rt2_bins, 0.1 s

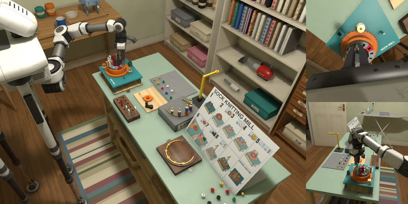R 697 108 170, 0 0 -100, -50 -87 0, 12. Base. Camera 179 -1167 1083, 36 62 -69, 86 -50 0

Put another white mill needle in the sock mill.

0 125 121 134 128 128 124 226 128 128 128
